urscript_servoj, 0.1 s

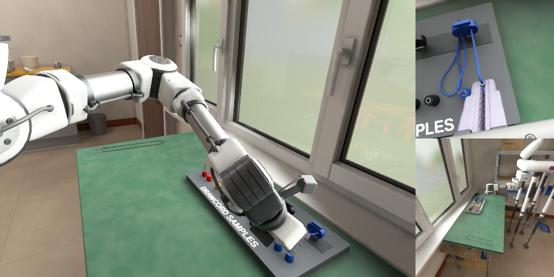R joints -29 96 109 128 -45 -77 -102, 688 -210 77, 60 -7 -80, -12 -99 0, 4. Torso joints 643. Base. Camera 319 -412 452, 55 75 -37, 81 -58 3
servoj([-0.5144, 1.6669, 1.8959, 2.2260, -0.7792, -1.3372, -1.7827])
rq_move(247)
set_torso([0.643])
set_base([0.000, 0.000, 0.0000])

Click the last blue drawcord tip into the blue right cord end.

servoj([-0.5069, 1.6597, 1.9145, 2.2375, -0.7258, -1.3563, -1.8112])
rq_move(255)
set_base([0.000, 0.000, -0.0001])
